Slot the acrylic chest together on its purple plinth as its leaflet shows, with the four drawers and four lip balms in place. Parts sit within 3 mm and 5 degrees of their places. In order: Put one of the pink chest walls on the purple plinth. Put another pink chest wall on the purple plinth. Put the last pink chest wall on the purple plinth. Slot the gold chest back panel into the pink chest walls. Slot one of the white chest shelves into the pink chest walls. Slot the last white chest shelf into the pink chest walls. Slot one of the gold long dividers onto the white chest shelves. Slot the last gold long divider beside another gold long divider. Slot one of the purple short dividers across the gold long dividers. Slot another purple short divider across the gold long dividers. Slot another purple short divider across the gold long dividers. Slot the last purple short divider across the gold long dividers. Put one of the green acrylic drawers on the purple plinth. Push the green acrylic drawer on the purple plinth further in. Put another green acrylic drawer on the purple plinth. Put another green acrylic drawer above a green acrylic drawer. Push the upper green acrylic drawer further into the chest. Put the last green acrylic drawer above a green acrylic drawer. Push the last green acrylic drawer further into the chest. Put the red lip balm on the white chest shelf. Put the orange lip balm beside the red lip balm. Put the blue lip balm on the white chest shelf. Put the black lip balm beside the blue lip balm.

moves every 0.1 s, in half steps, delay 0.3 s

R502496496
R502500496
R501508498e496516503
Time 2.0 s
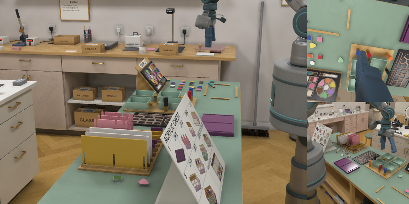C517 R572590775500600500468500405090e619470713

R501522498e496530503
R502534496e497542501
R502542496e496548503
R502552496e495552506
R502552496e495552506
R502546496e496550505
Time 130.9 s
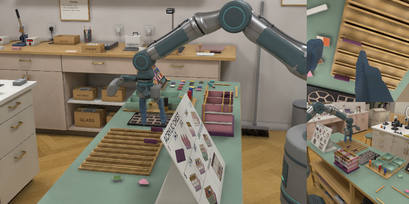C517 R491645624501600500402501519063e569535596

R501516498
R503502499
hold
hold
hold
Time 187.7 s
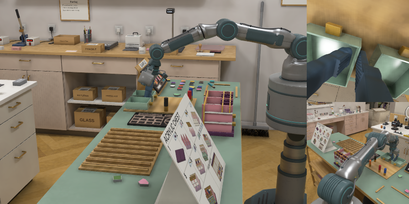C517 R490660769480598504483500401013e594567772

hold
R504496502500502500487
hold
R504496502499500502500
hold
hold
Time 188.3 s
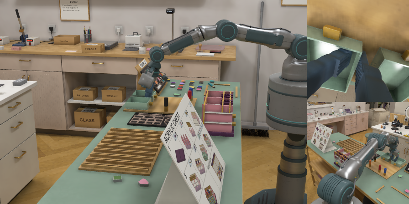C517 R490661769480598504482500402008e593567772

hold
R504482500
R507456499
R521428492
R546414482
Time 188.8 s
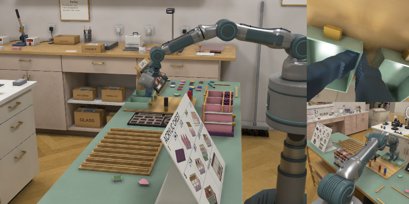C517 R490660769479598504482500402002e594566772

R575424469
R595450459
R606474453
R611484453
R611484453
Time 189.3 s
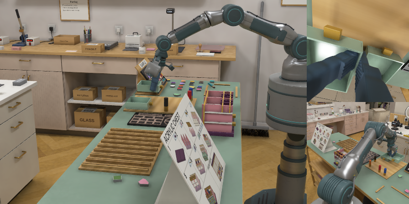C517 R506644762478598504482500402002e604541769

R611486453501502498500
R609486452
R609486452
R609486452
R609486452
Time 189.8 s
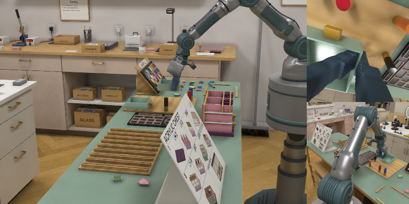C517 R531641750479598504482500402002e619521763

R609486452
R609486452
R611486453
R609486452
R610486450
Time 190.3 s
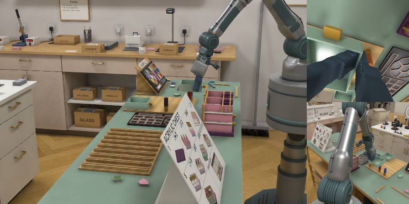C517 R561638736479598504482500402002e636508758

R610486450
R609486452
R609486452499502497500
R607488451
R608488450
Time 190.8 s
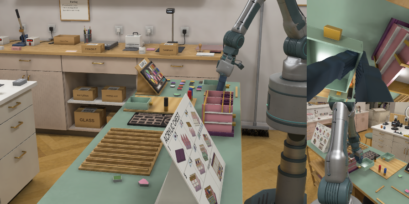C517 R588635724479598504482500402002e652500754

R604492443
R599498432
R579510418
R557522403
R532534396
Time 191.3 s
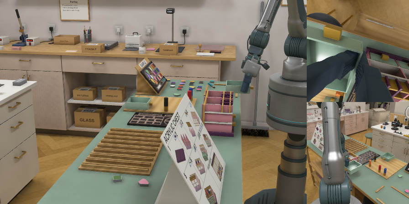C517 R612634711479598504481500402002e666496750

R510542392
R489544397
R476538411
R469526434
R465512457
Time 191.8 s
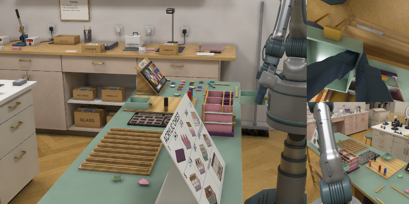C517 R618643685480598505481501402002e663505731

R471504477
hold
hold
R502496501
hold
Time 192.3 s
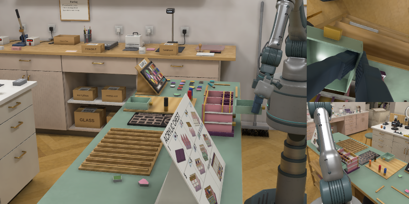C517 R611647675480598504481500402002e658511724

R496496503
R489496504
R482496505
R480498506
R485496504
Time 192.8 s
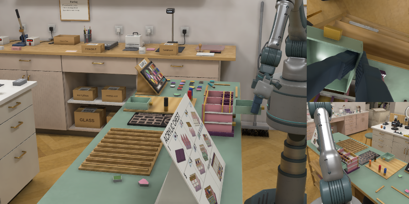C517 R610647675480598504481500402002e657511724

R495496502
hold
hold
R484498506
R464498510
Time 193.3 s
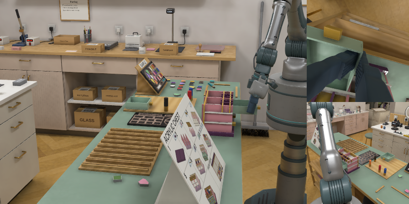C517 R607647676480598504481500402002e656512725

R450498512498500499500
R448498511
R457498511
R470498508
R487498505
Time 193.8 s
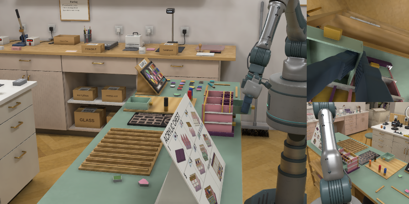C517 R598647677481598503481499402002e651514726

R496498503500500500510
R502498501500500500507
hold
hold
R503494499
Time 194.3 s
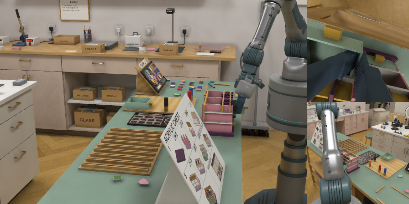C517 R593647678480598503481500402014e648515726

R505478498
R511460496
R527446504
R543448516
R562466532
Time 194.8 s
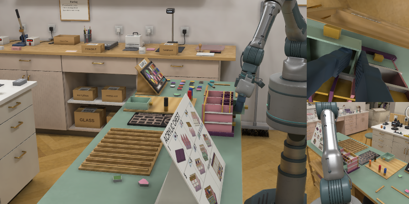C517 R594643678480598503481500402013e650513727

R574488540502500501500
R577506543
R570516540
R542534529
R511544514
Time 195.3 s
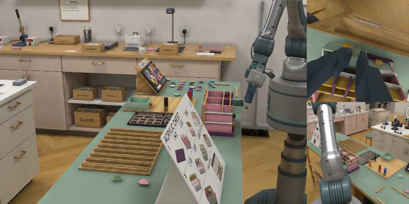C517 R611638686479598504481500402013e660504734

R486536507
R472516507
R463500509
R455496512
R453496511
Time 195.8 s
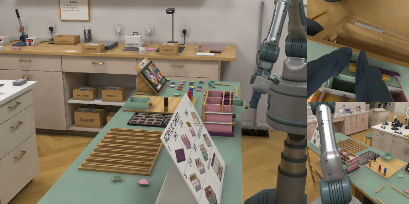C517 R611646689480598504481500402013e658506732

R455498510
R466498506
R478496505
R491496505
hold
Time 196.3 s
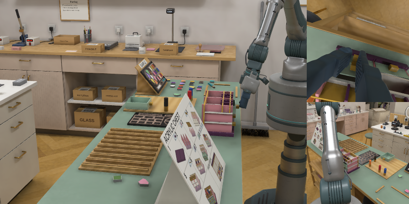C517 R600646691480598504481500402013e652508733

hold
R502498501
hold
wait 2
R513478500
R523456498
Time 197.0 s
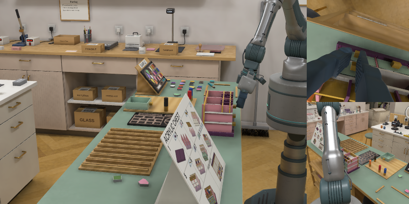C517 R598646692480598504481500402013e652509733

R512424503499500502500
R487408514
R453412529501500503500
R431436542501500503500
R413466552502500505500
R406490557502502505500
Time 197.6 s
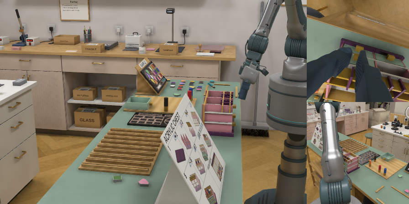C517 R598631693479598504481500402013e658501742

R404504558502500505500
R404508558501500507500
R405510559501500507500
R405510559501500507500
R403510560501500507500
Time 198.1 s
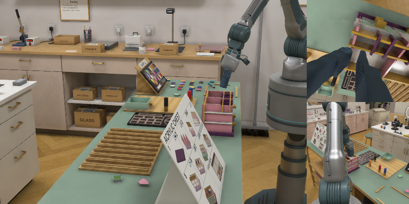C517 R573626708476597505481500402013e649503748

R403510560503500508500
R405510559503500508500
R406510557501500507500
R404510558501500507500
R403510560501500507500
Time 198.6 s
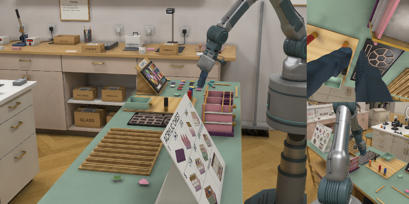C517 R550629722471596506481500402013e636510752

R404510558501500507500
R404510558501500507500
R404510558501500507500
R404510558501500507500
R405510559501500507500
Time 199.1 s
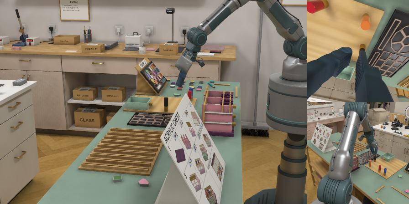C517 R523632738467594506481500402013e622520757

R406510557501502507500
R407518555501500507500
R413528552501500507500
R434546542501500507500
R456558528
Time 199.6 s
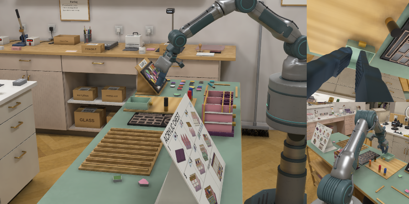C517 R498636753463593507481500402013e608536763

R478558514
R491546505
R500524500
hold
hold
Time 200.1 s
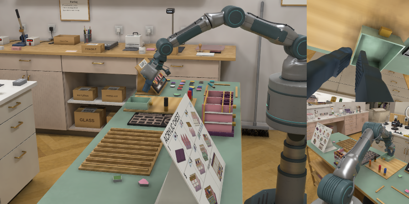C517 R487649760461592508481500402013e599551766

R504496502
R504500502
R504512502
R504528502
R503536504
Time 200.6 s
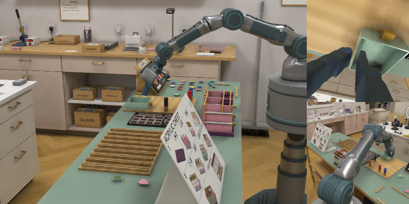C517 R487650760460591508481500402013e599552766

R503534504
R504528506
R505518504
R503508504
hold
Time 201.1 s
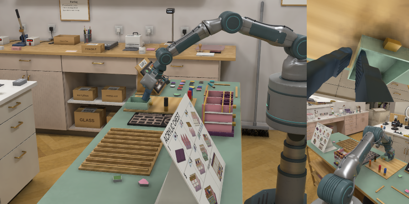C517 R487659760460591508481500402013e597557766

hold
R504496502499500502487
hold
hold
hold
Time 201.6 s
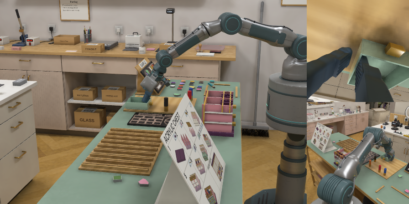C517 R487661760460591508481500402013e597557766

R504492502
R504468500
R507438499
R515406492500500500500
R527392484
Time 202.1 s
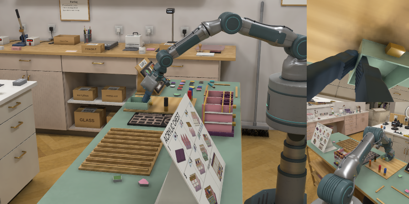C517 R487657760460591508481500402002e597556766

R544394472
R560408462
R576428452
R587446444
R594466438
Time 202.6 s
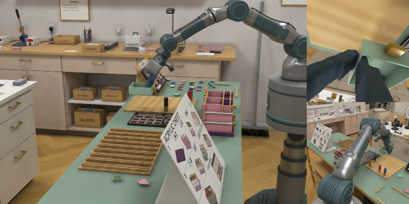C517 R497633754459591508481500402002e607537764

R595476435
R597482436
R597484436
R599486436
R598484434
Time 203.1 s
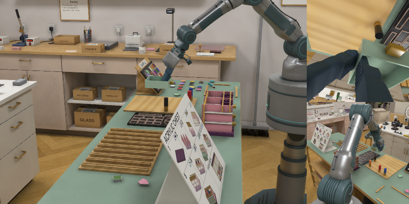C517 R517626739459591508481500402002e623519757

R598484434
R597484436
R597484436
R597484436
R599484436
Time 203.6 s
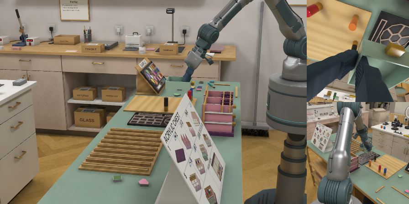C517 R542623722459591508481500402002e638509751

R599486436
R597484436
R597484436
R597484436
R598484434
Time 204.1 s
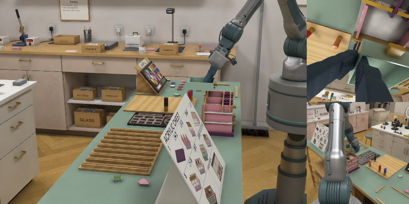C517 R568620703459591508481500402002e652503746

R598486434
R597486436
R597494436
R595504435
R588530440
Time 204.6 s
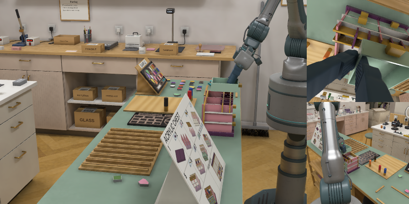C517 R593617686459591508481500402002e663500741

R576556448
R556584462
R535596477
R515594492
R500580500
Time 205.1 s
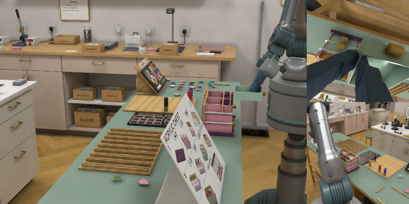C517 R611630673459591508481500402002e668504730

R488554506
R481532507
R488512503
hold
R502496501
